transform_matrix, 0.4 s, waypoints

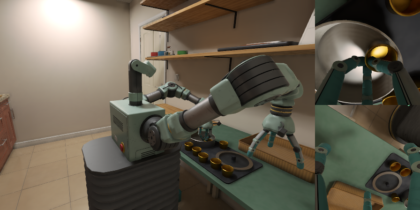R 368 -451 235, 0 0 -100, 0 100 0, 142, tips 0 -82 147, 71 41 147, -71 41 147. L 554 35 45, 0 0 -100, 2 -100 0, 1, tips 0 9 147, 8 -5 146, -7 -5 146. Base. Camera -269 -699 546, 49 84 -24, 86 -51 1
right matrix: -1.000 0.001 -0.002 0.368 0.001 1.000 0.002 -0.451 0.002 0.002 -1.000 0.235; gripper: 0.142; thumb: 0.000 -0.082 0.147; index: 0.071 0.041 0.147; middle: -0.071 0.041 0.147
left matrix: 1.000 0.015 0.002 0.554 0.015 -1.000 0.004 0.035 0.002 -0.004 -1.000 0.045; gripper: 0.001; thumb: 0.000 0.009 0.147; index: 0.008 -0.005 0.146; middle: -0.007 -0.005 0.146
base: 0.000 0.000 0.000

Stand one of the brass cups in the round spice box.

right matrix: -1.000 0.001 -0.001 0.368 0.001 1.000 0.001 -0.451 0.001 0.001 -1.000 0.235
left matrix: 1.000 0.015 0.003 0.554 0.015 -1.000 0.005 0.035 0.003 -0.005 -1.000 0.045; gripper: 0.010; thumb: 0.000 0.013 0.147; index: 0.011 -0.006 0.146; middle: -0.011 -0.006 0.146
